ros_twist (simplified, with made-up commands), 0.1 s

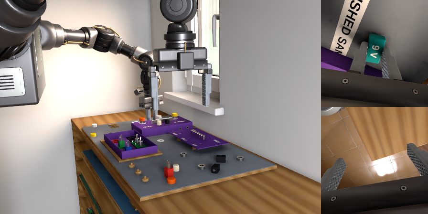R 450 -375 273, -1 0 -100, 100 0 -1, 110. L 576 419 31, 0 0 -100, 92 39 0, 25. Base. Camera 209 -1072 420, 26 94 -21, 96 -27 -4

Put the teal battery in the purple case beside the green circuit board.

right_twist: {linear: {x: 0.000, y: 0.000, z: 0.000}, angular: {x: 0.00, y: 0.00, z: 0.00}}
right_gripper: {position: 0.110}
left_twist: {linear: {x: -0.005, y: 0.007, z: 0.076}, angular: {x: 0.00, y: 0.00, z: 0.00}}
left_gripper: {position: 0.000}
cmd_vel: {linear: {x: 0.000, y: 0.000}, angular: {z: 0.00}}
